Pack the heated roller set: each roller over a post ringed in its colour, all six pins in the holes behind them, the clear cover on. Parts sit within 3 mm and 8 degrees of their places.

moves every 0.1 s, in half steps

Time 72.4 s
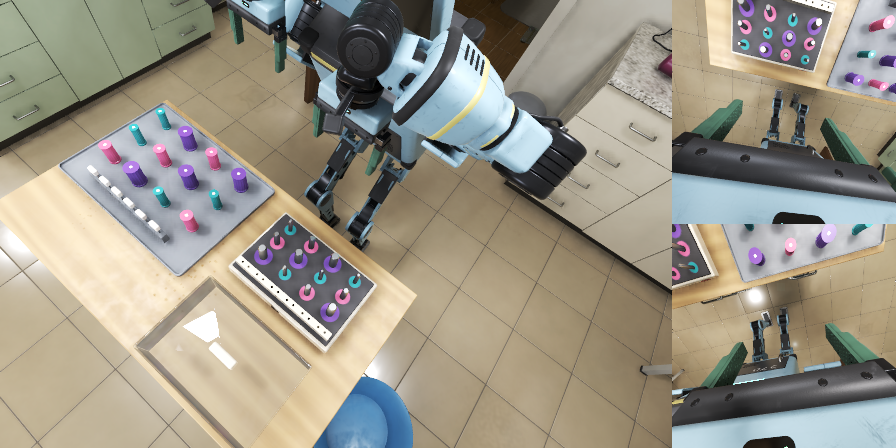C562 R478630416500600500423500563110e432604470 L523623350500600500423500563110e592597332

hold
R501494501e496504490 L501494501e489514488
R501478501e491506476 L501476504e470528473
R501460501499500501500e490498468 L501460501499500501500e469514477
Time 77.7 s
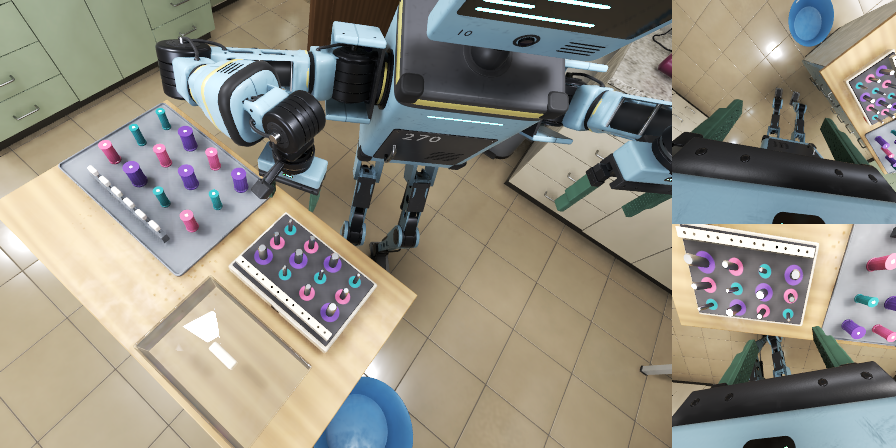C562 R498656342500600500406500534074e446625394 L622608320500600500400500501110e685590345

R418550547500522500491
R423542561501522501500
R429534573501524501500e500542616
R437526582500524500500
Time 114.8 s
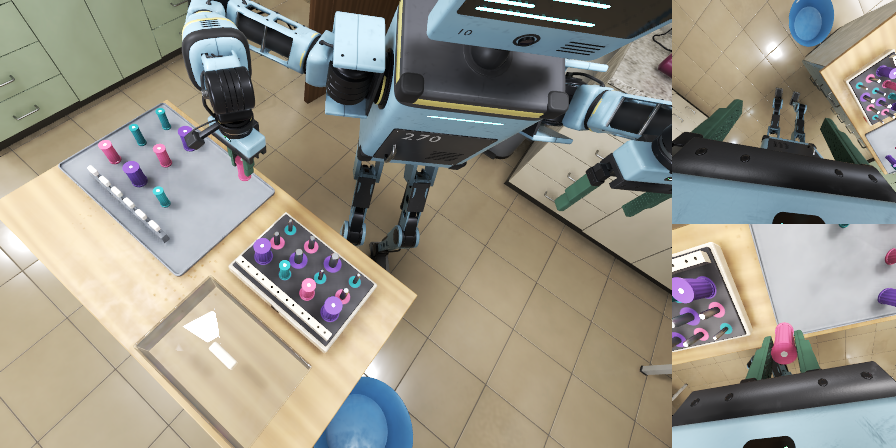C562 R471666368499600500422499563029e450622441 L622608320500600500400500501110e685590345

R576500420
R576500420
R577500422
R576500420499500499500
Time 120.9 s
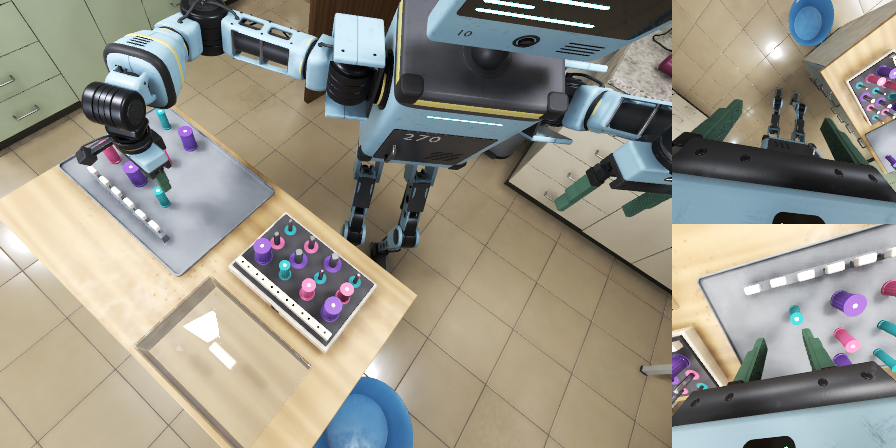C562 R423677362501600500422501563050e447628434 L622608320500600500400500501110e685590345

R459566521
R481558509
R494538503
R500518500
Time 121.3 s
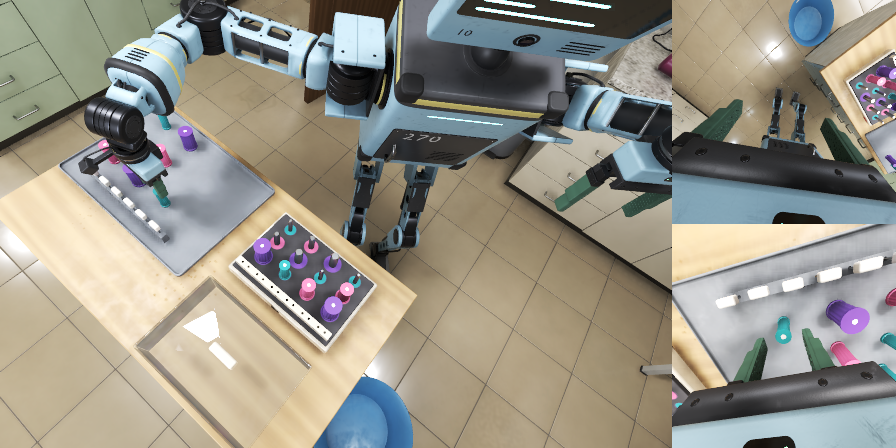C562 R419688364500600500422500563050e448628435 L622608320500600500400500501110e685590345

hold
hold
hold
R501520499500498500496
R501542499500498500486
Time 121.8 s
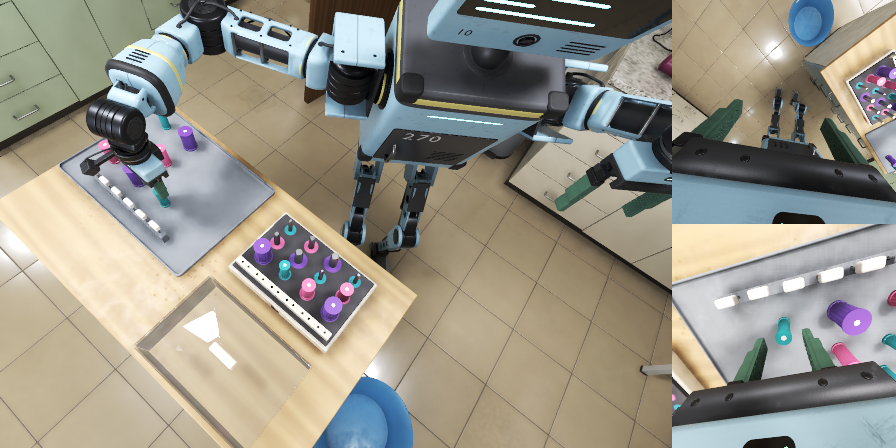C562 R419690364500600500422500563046e448628435 L622608320500600500400500501110e685590345

R501546499
R500540500
R500524500
hold
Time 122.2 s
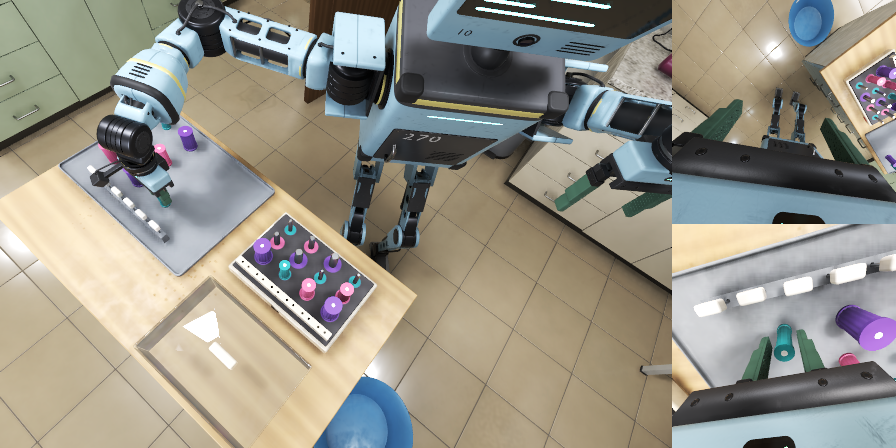C562 R419698364500600500422500562036e447628433 L622608320500600500400500501110e685590345

hold
R500498500500500500476
hold
hold
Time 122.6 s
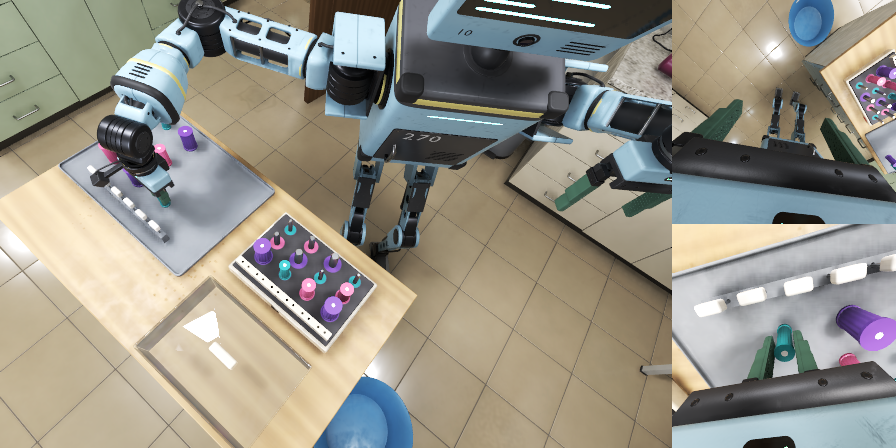C562 R419698364500600500422500562026e447628433 L622608320500600500400500501110e685590345

hold
R500496500
R500474500e501506504
R500448500
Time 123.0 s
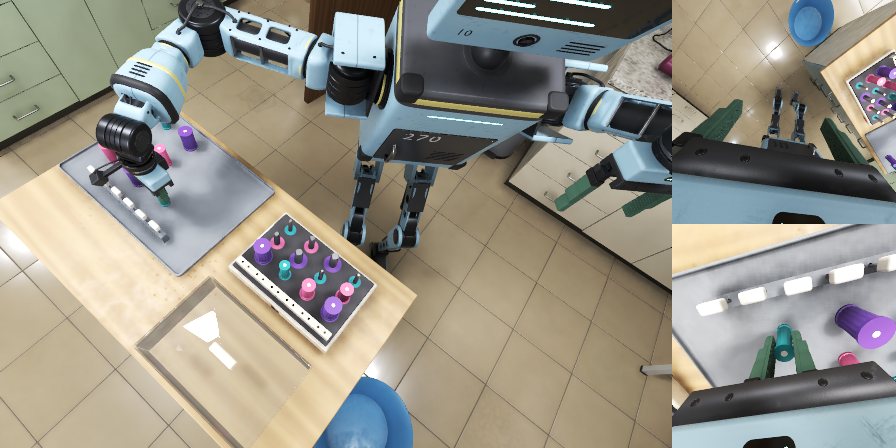C562 R419696363500600500422500562023e447629434 L622608320500600500400500501110e685590345

R500422500
R503404500
R516402494
R533410483e496500487
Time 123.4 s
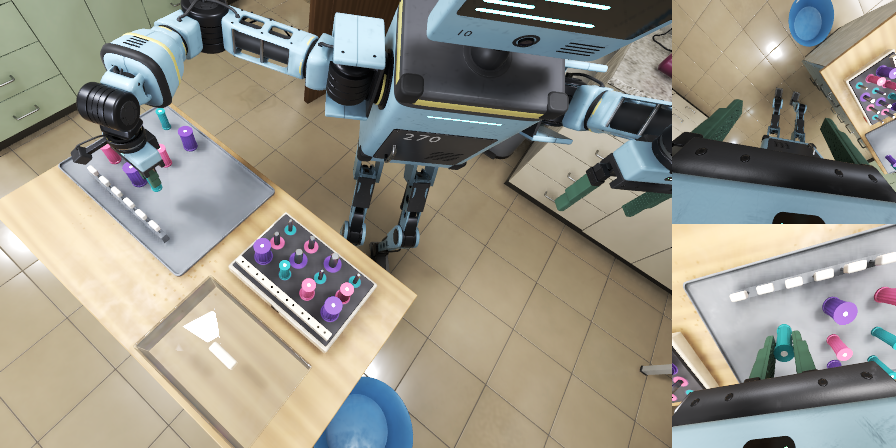C562 R420676363500600499422500562023e448627435 L622608320500600500400500501110e685590345

R561436469e494504478
R583462460e493504474
R594482455e492502467
R597494452e492502464
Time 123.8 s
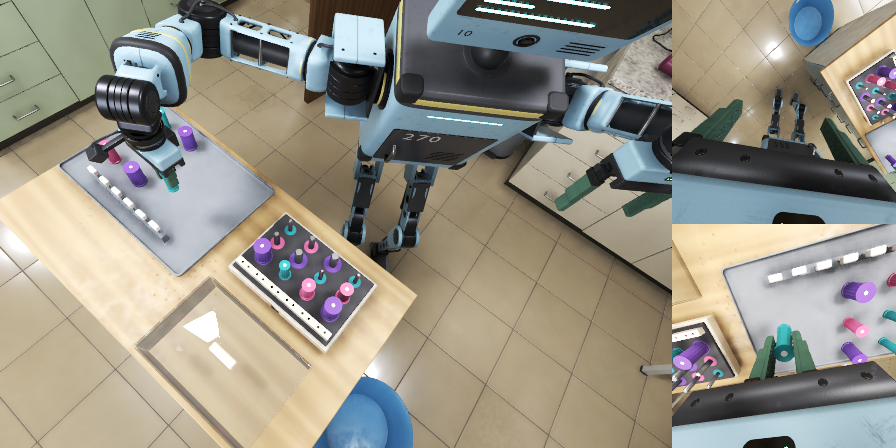C562 R436667355499600500422500562023e446628429 L622608320500600500400500501110e685590345

R597500452e491504454
R597502452
R597500452
R597502455
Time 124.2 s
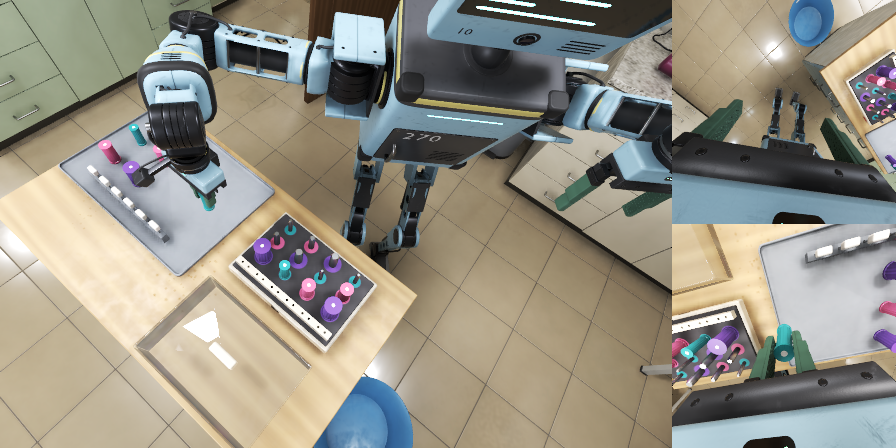C562 R457667345499600500422499562023e444629418 L622608320500600500400500501110e685590345

R596500454
R596500454
R597500452
R598500454
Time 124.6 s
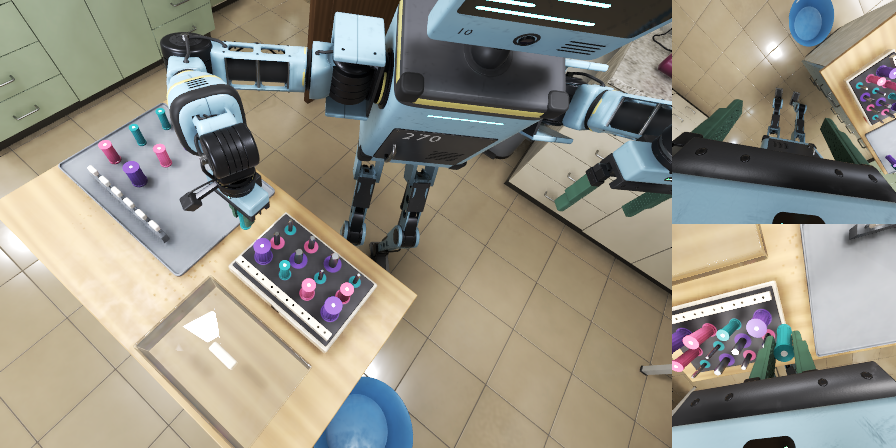C562 R478667334499600500422499563023e445630401 L622608320500600500400500501110e685590345

R597500452
R597500452
R596500454
R594502455e537498410
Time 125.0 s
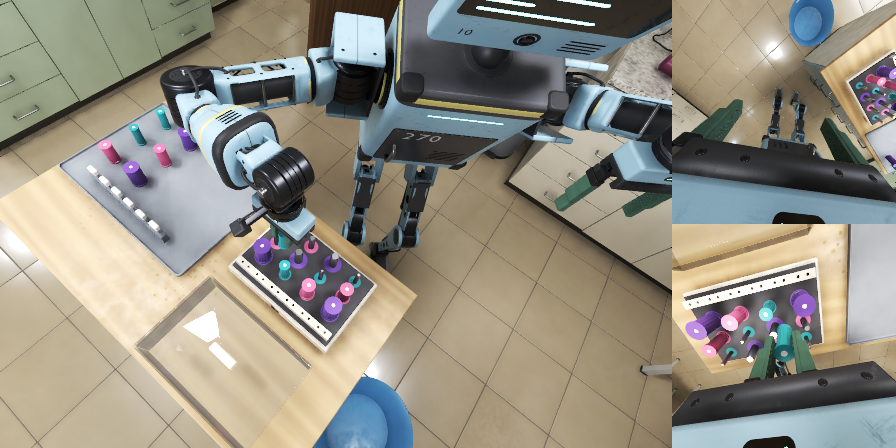C562 R499667324499600500422499562023e450632379 L622608320500600500400500501110e685590345

R593508456
R584514462499500499500
R561522472
R535528482
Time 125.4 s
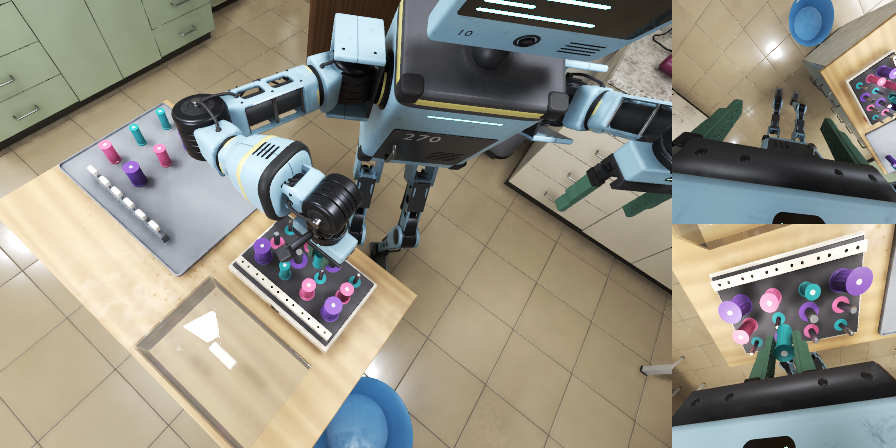C562 R516669316500600500422500563023e459632363 L622608320500600500400500501110e685590345

R515520492
hold
R500500500
hold
R500502500
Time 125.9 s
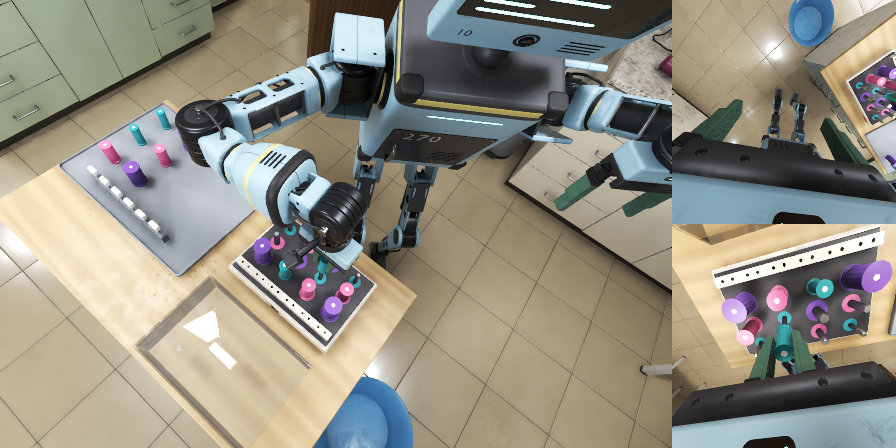C562 R519672315500600500422500563023e460633362 L622608320500600500400500501110e685590345

R500512500
R500524500
R500538500
R500546500
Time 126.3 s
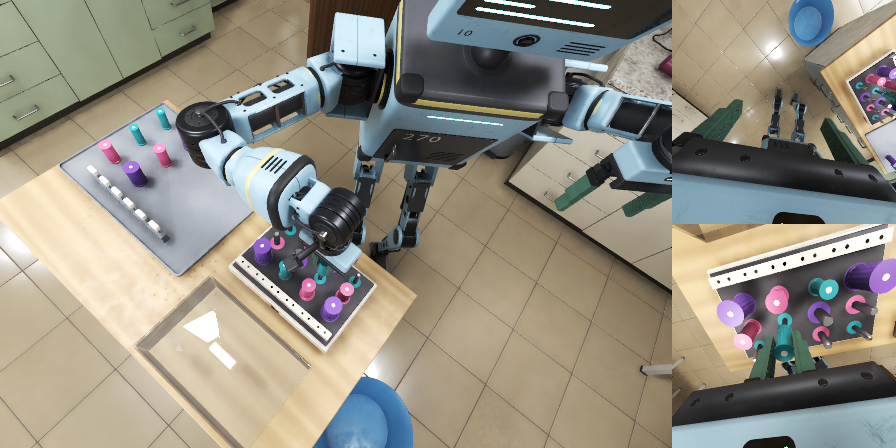C562 R519677315500600500422500563023e460635362 L622608320500600500400500501110e685590345

R500548500
R501544501
R501536501
R500526500
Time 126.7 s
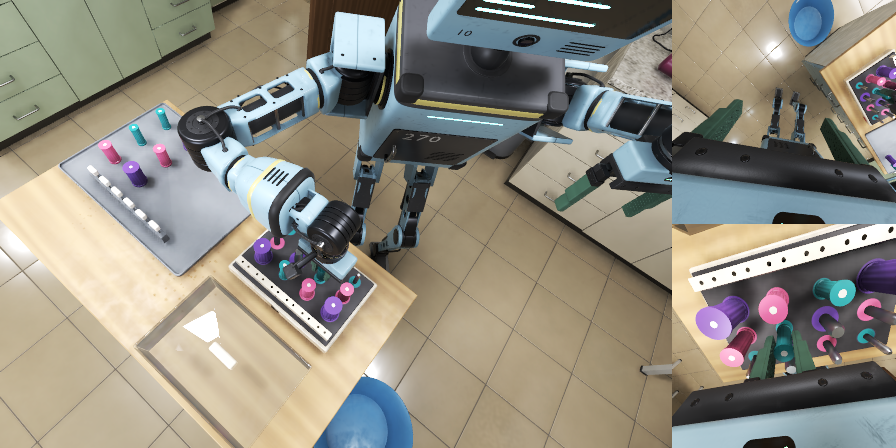C562 R519687315500600500422500563023e460639363 L622608320500600500400500501110e685590345

R500514500
hold
hold
R500500500500500500510
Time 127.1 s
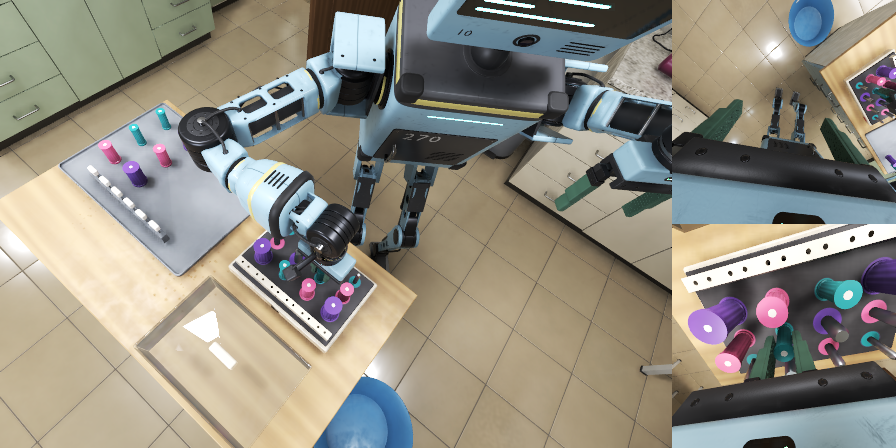C562 R519688315500600500422500562023e459640363 L622608320500600500400500501110e685590345

R500500500500500500509
hold
hold
R500496500
R500474500
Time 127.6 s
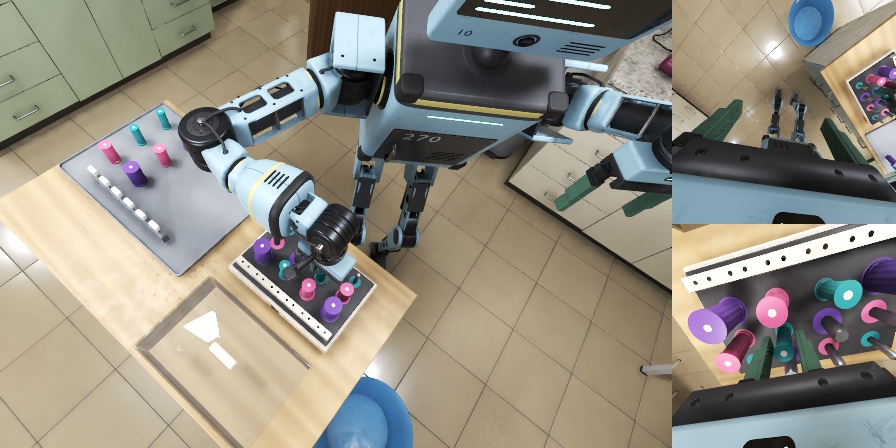C562 R519688315500600500422500562032e459640363 L622608320500600500400500501110e685590345

R499448501e500474497
R488428508
R471424516
R443446530
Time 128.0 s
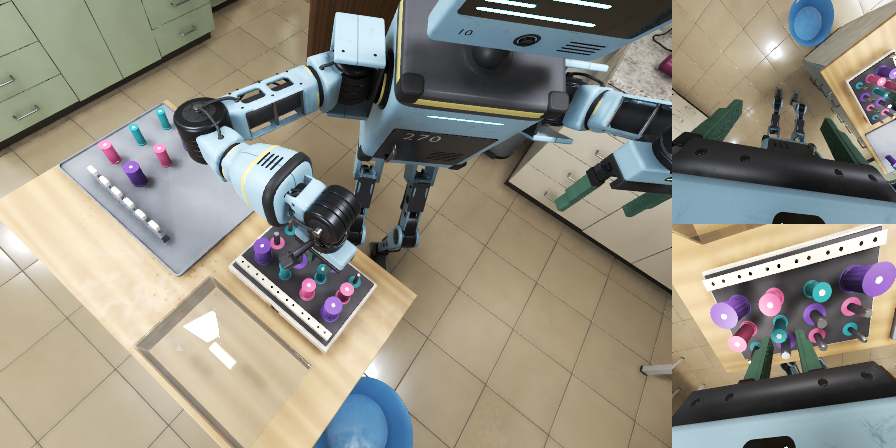C562 R516674316500600500422500562032e458634365 L622608320500600500400500501110e685590345

R419472541
R407490549
R406498551501500501505
R407500549
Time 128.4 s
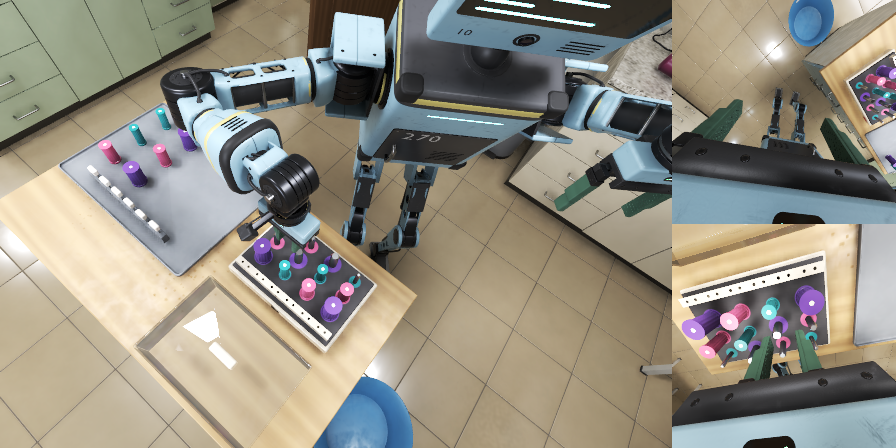C562 R497671327500600500422500562033e449632384 L622608320500600500400500501110e685590345

R407500549500500500510
R407500549
R406500551501500501505
R407500549
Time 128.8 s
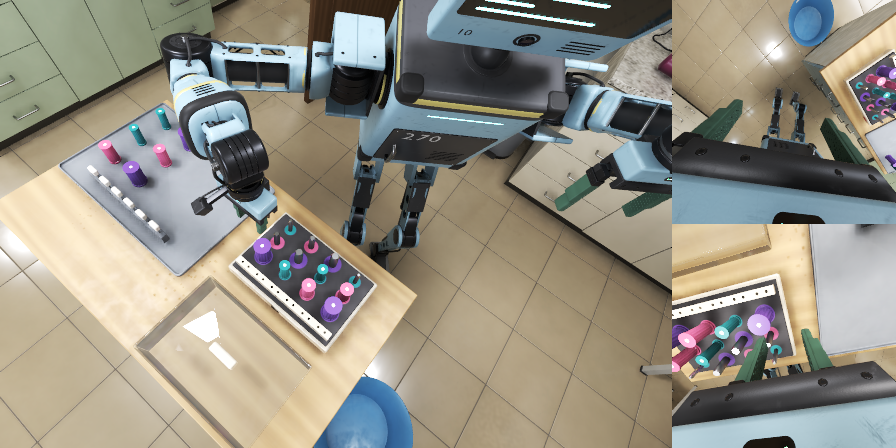C562 R477671337500600500422500562048e444630406 L622608320500600500400500501110e685590345

R407500549500502500505e499496588
R407500549e505498580
R406500551500500500505
R406500551
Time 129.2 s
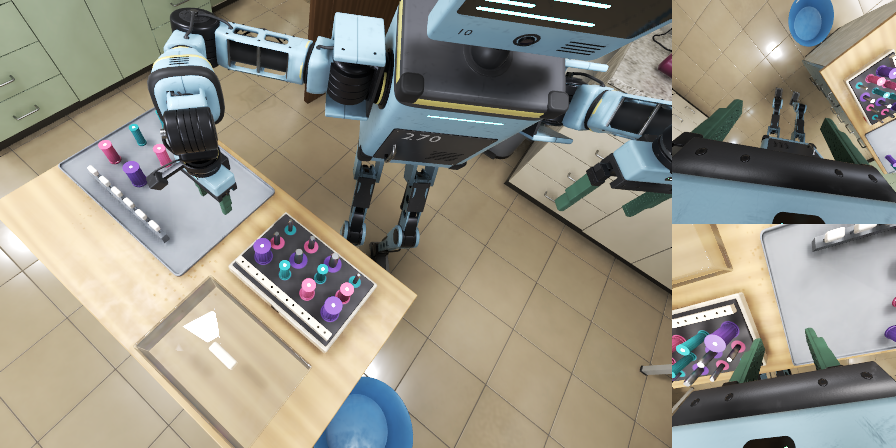C562 R457671349501600499422501563058e445628424 L622608320500600500400500501110e685589345

R407502549501500501505
R407500547
R407500549
R406500551e511498536
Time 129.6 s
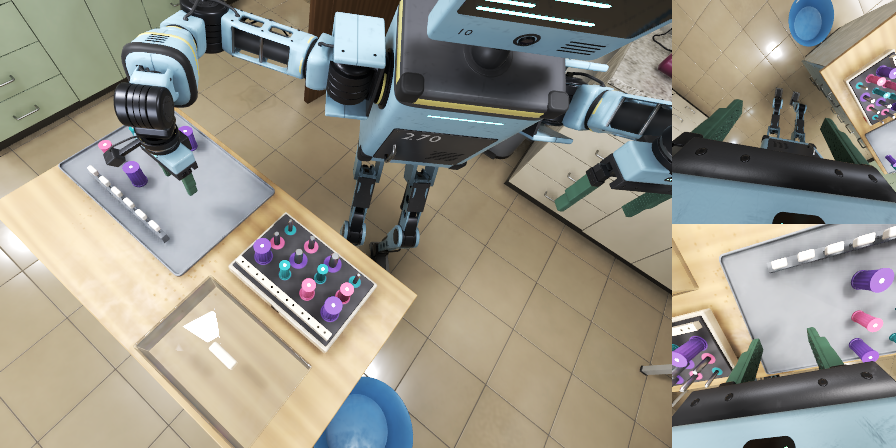C562 R439671358500600500422500563063e448627435 L622608320500600500400500501110e685590345

R406500551e507504523
R407502549
R409506548
R409516548
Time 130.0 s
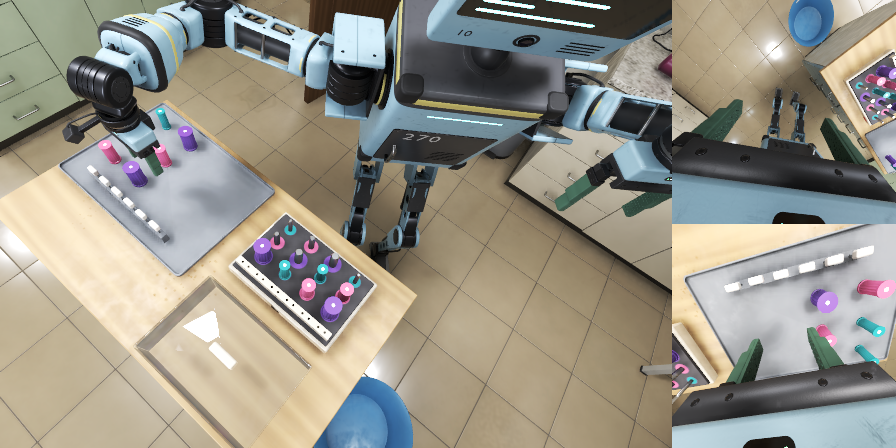C562 R416671370501600500422501563063e449627439 L622608320500600500400500501110e685590345

R414530545
R430550536
R449566527e499512499
R472562514e499516499
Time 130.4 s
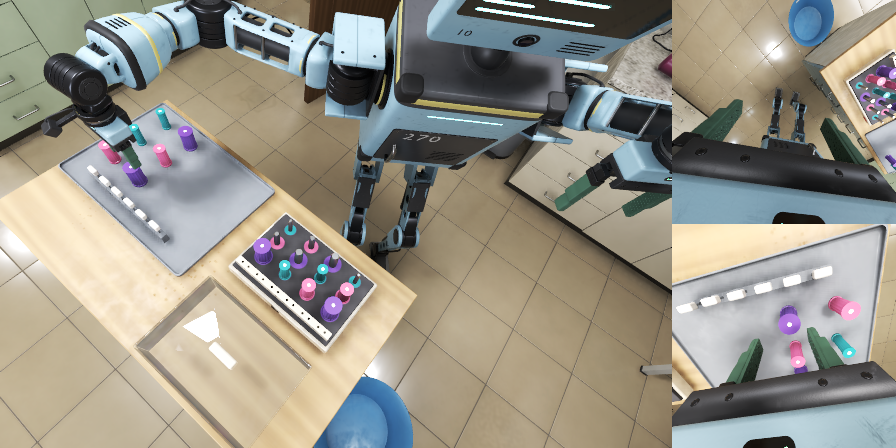C562 R402679378501600500422501563063e449628439 L622608320500600500400500501110e685590345

R490548504
R500528500
hold
hold
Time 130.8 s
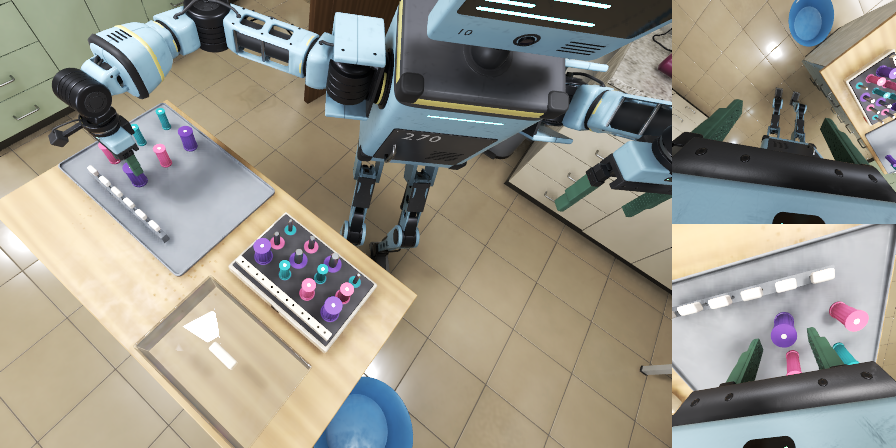C562 R400688379500600500422500563063e449629438 L622608320500600500400500501110e685590345

hold
R499522499500500500497
R499542499500500500487
R501548499
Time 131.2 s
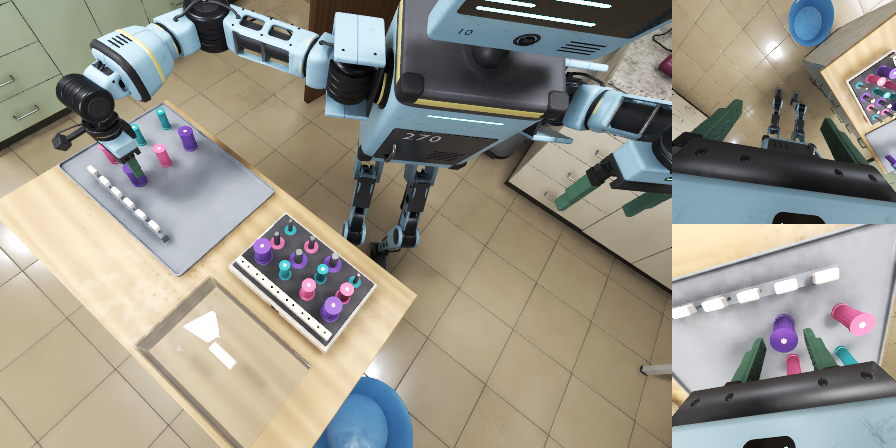C562 R400691379500600500422500563054e449629438 L622608320500600500400500501110e685590345

R501540499
R500524500
hold
R500500500
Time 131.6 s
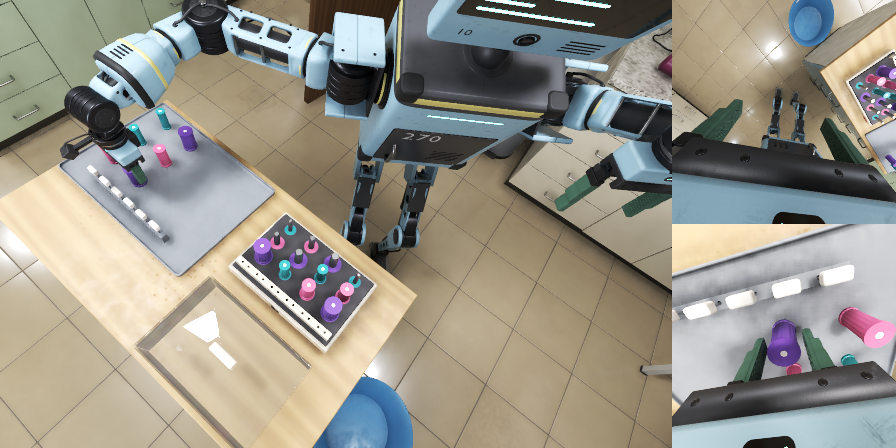C562 R400698379500600500422500563050e448630437 L622608320500600500400500501110e685590345

R500500500501500501476
R500500500
R501500499500500500500
hold
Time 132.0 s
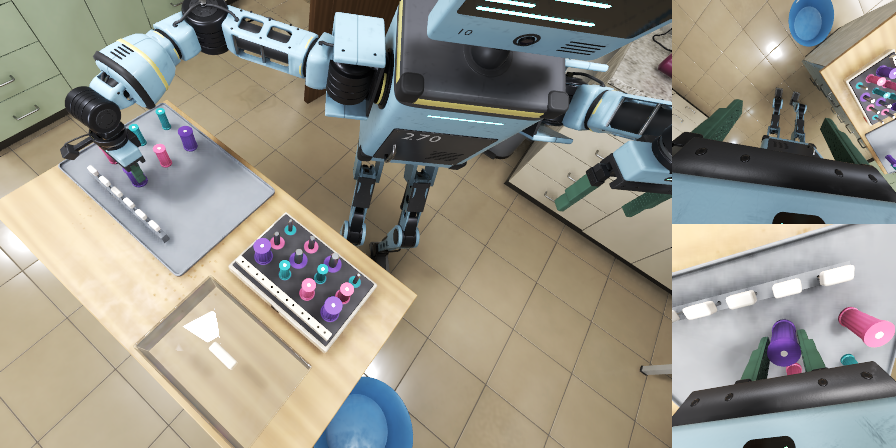C562 R400698379500600500422500563038e448630437 L622608320500600500400500501110e685590345

R500494500
R500474500
R500448500
R500424500
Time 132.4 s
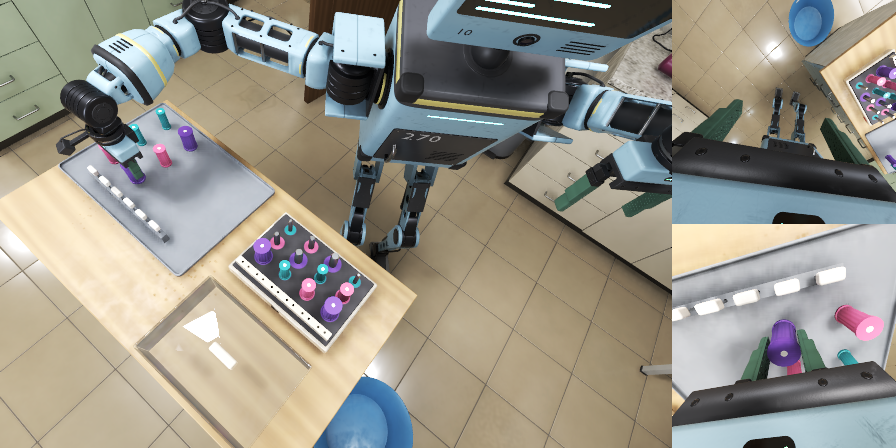C562 R400694379500600500422500563037e449629438 L622608320500600500400500501110e685590345

R503408500e503494506
R513402494e501496501
R529408484
R555434471
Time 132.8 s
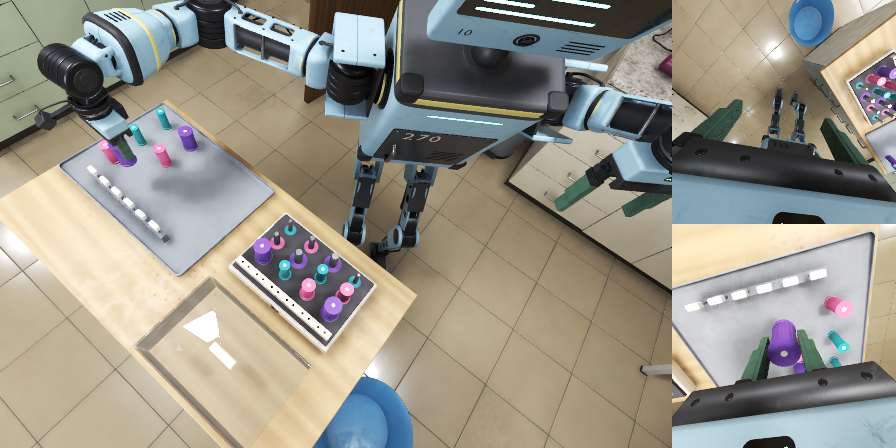C562 R403672378500600500422500563037e449627438 L622608320500600500400500501110e685590345

R578460461
R590480456
R593494453
R594500452e496506490
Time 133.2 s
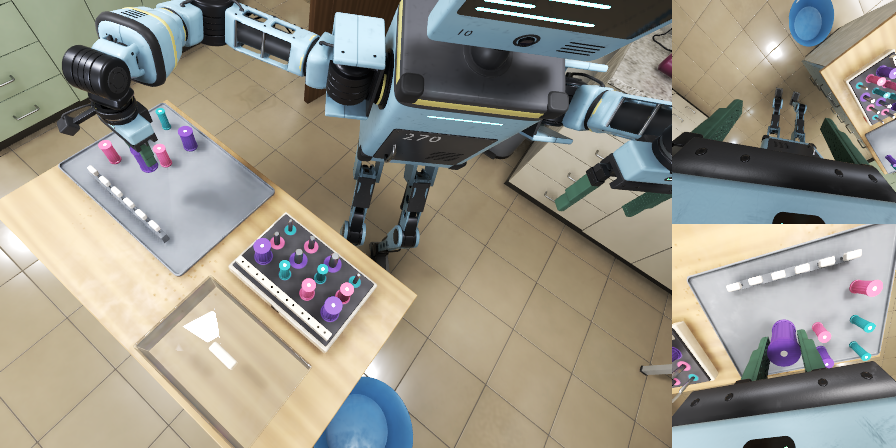C562 R418666370499600500422499563037e449626438 L622608320500600500400500501110e685590345

R596502451e492510480
R596502451
R594502452
R596502454
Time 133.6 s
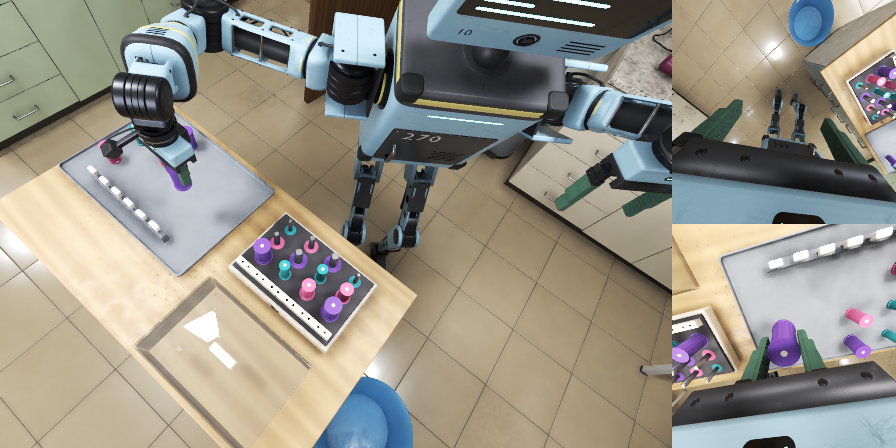C562 R439667359499600501422499563037e447627433 L622608320500600500400500501110e685590345

R594500452
R594498452499500499500
R594500452
R594500452
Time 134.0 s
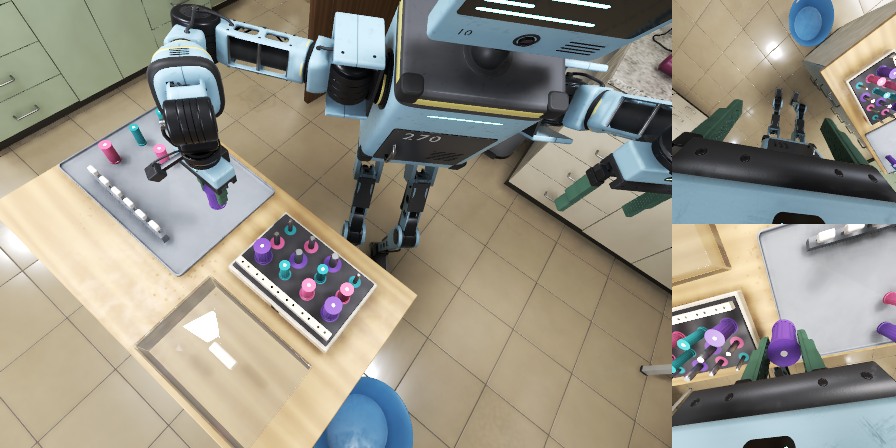C562 R462667348499600500422499563037e445627421 L622608320500600500400500501110e685590345

R594500452
R594500452
R593500453
R593500453
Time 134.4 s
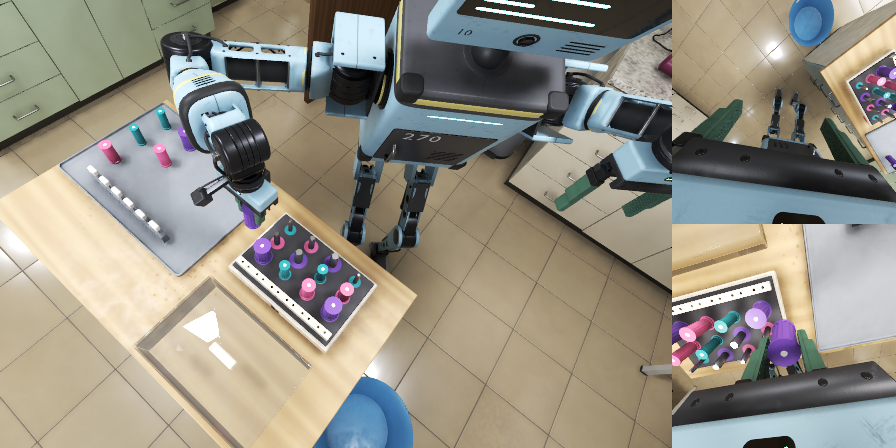C562 R482667337499600500422499563037e445630401 L622608320500600500400500501110e685590345

R593502453e517508403
R588508457
R580514460
R558524472
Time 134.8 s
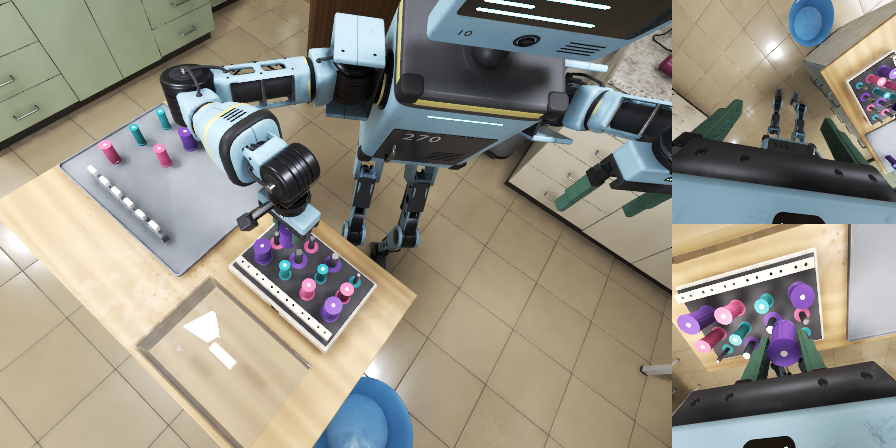C562 R499668329499600500422499563037e450632381 L622608320500600500400500501110e685590345

R533528483
R515518492
hold
hold
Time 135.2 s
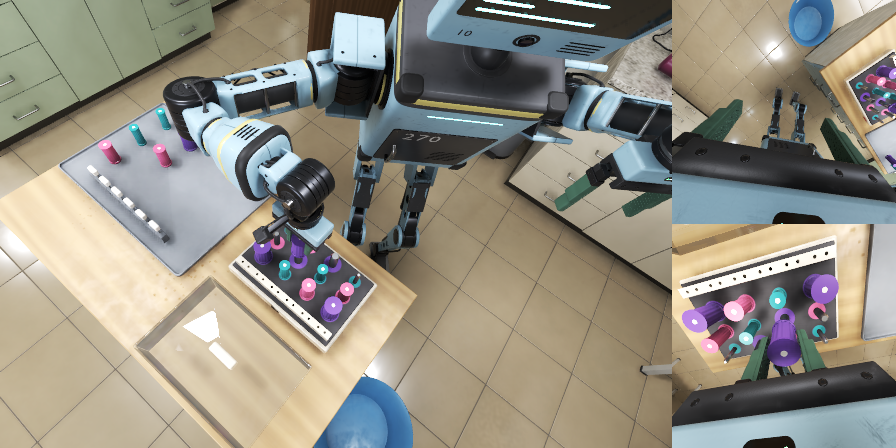C562 R506672325500600500422500563037e451634377 L622608320500600500400500501110e685590345

hold
R501514501
R500528503
R500538503
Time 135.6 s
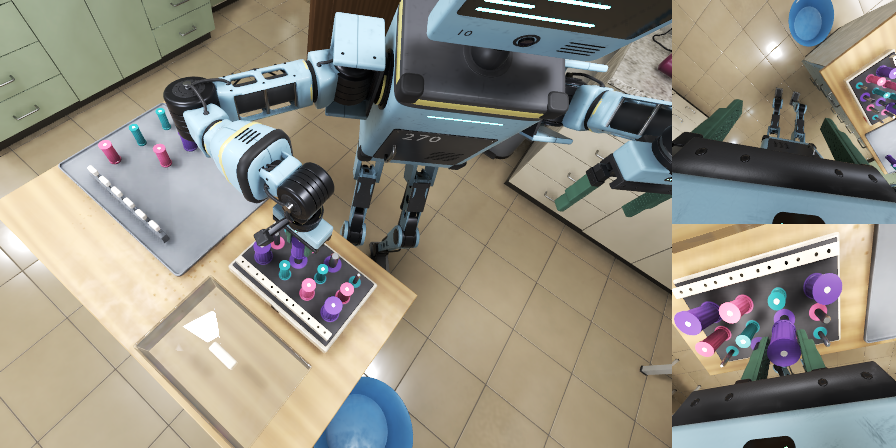C562 R506676325499600500422499563037e451634377 L622608320500600500400500501110e685590345

R500544500
R501548499
R500546500499500499500
R500538500
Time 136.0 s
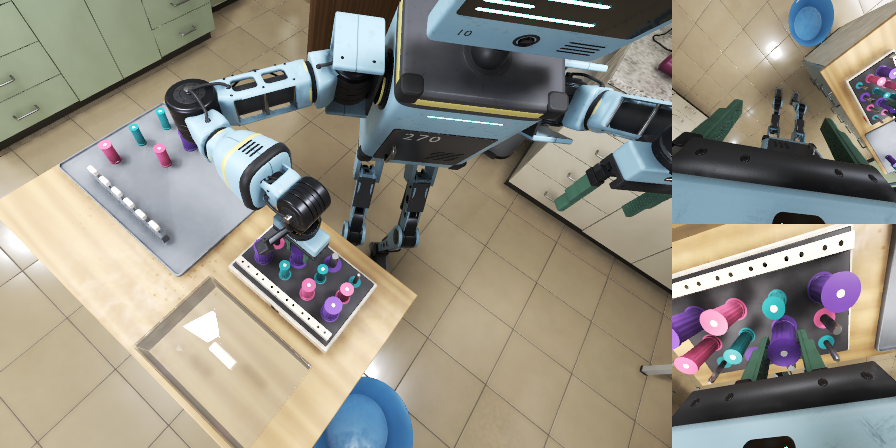C562 R505686326500600500422500563037e451637378 L622608320500600500400500501110e685590345

R500526500
R500514500
hold
hold
R501502499501500499510
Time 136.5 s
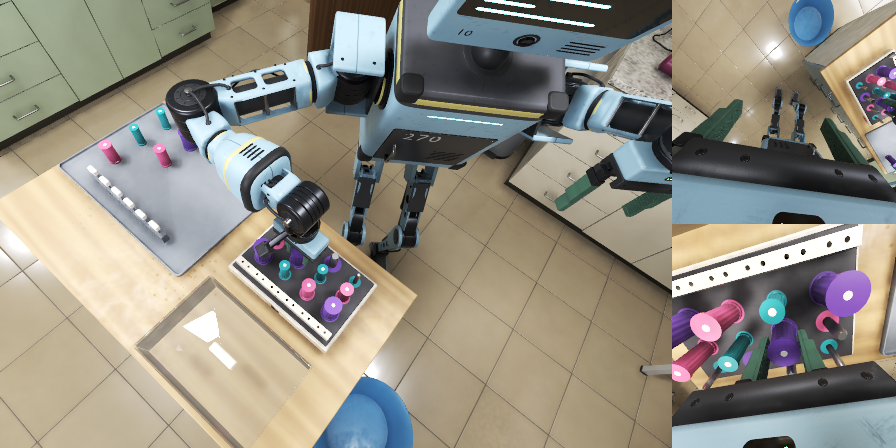C562 R505689326500600500422500563037e451638379 L622608320500600500400500501110e685590345

R501502499501500499509
R500502500500500500500
hold
R501484501
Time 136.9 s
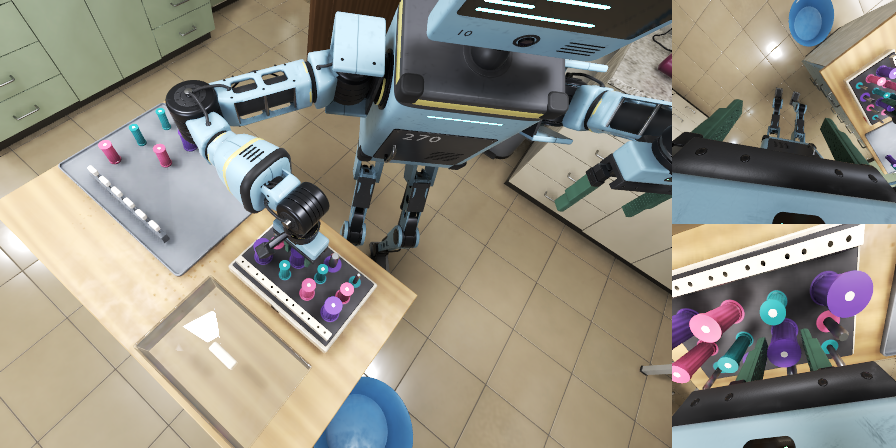C562 R506689325500600500422500563046e451639379 L622608320500600500400500501110e685590345

R500458500
R493436504e497474503
R481422515
R460430531
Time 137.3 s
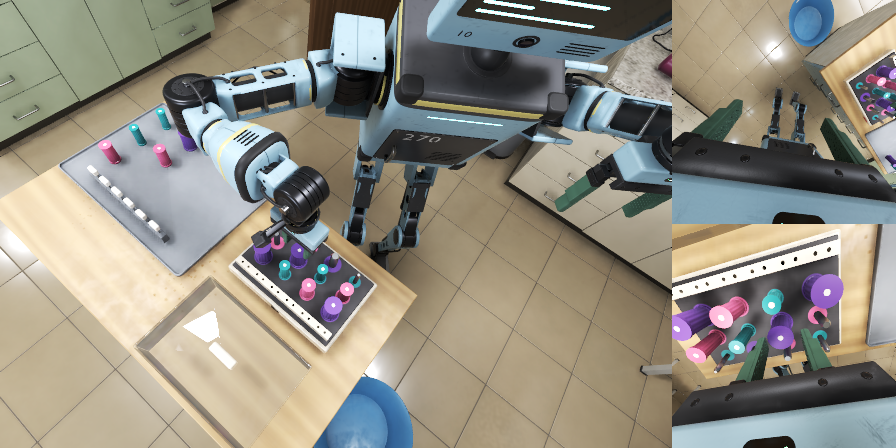C562 R504676327500600500422500563046e450634380 L622608320500600500400500501110e685590345

R434458549
R416484563
R411496565
R412500564501500501503
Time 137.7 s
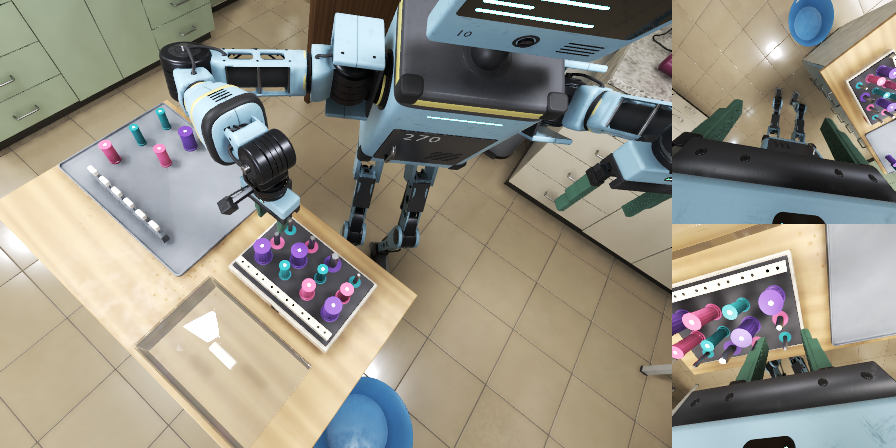C562 R490671337500600500422500563046e445631401 L622608320500600500400500501110e685590345

R413500565
R413500565
R412500564500500500500
R412500564500500500503e518494597
